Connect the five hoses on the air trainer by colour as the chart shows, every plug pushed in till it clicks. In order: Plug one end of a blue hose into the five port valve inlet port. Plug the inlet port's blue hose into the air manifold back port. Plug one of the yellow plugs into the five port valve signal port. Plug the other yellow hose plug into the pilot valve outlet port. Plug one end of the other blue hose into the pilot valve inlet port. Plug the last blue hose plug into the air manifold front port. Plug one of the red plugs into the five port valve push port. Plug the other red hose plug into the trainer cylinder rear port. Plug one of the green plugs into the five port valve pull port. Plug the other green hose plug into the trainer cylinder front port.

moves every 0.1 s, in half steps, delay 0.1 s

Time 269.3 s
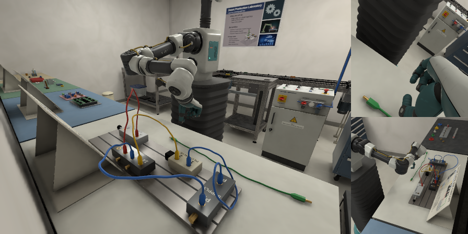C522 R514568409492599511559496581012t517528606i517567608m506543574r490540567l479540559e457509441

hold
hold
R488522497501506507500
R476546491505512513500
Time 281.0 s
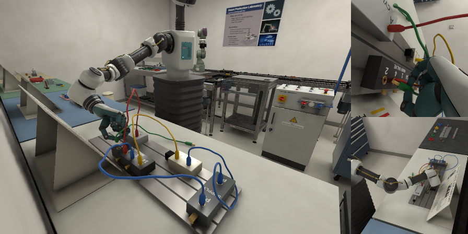C522 R453572369522572434595499531001t519535606i521556608m506546562r490543556l478542551e430521469

R508518493
R504508502t500513493
R500502504
R499500506
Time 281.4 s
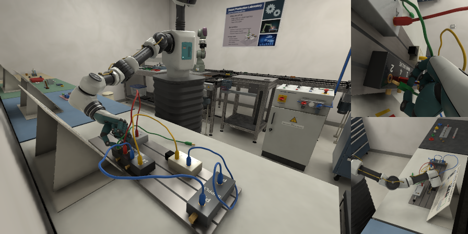C522 R453575368521572434595500530002t518534606i521556608m506546562r490543556l478542551e435522467

hold
R502498505
hold
hold
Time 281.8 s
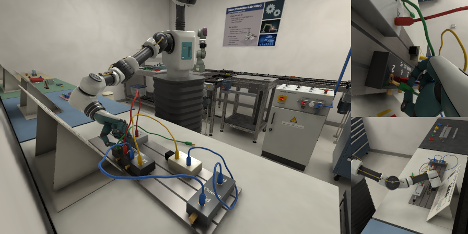C522 R453575368521572434595500530002t518535606i521557608m506546562r490543556l478542551e435522467

Rt501514492i501486491
Rt502517490i502483489
Rt502519489i502482488
Rt502515492i503486491
